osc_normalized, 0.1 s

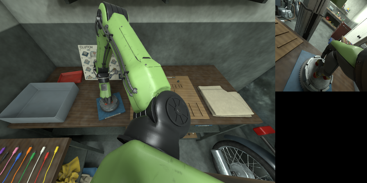R 389 -304 96, -2 4 -100, -52 85 5, 5, tips 17 33 106, 18 62 108, 7 43 74, -10 40 66. Base. Head -66 52. Camera 81 -69 634, 25 -56 -79, -91 -41 0

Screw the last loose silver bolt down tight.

[0.000, 0.000, 0.000, 0.000, 0.000, 0.000, 0.98, -0.001, 0.030, -0.001, 0.005, -0.026, -0.006, 0.000, 0.000, 0.000, 0.000, 0.000, 0.000, 0.000, 0.000, 0.000, 0.000, 0.000]
